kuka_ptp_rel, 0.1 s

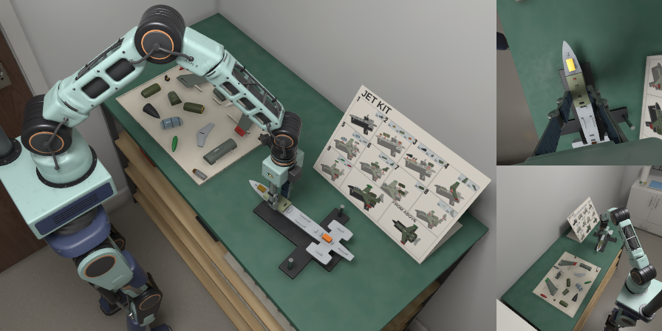R joints 28 47 -16 91 17 44 30, 453 -343 89, 0 0 -100, 99 14 0, 37. Torso joints 455. Base. Camera -73 -856 1203, 38 47 -80, 78 -62 0

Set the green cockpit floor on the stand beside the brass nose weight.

PTP_REL {A1 0.01, A2 0.01, A3 -0.01, A4 -0.01, A5 -0.02, A6 -0.05, A7 0.01}
GRIP(52.1)
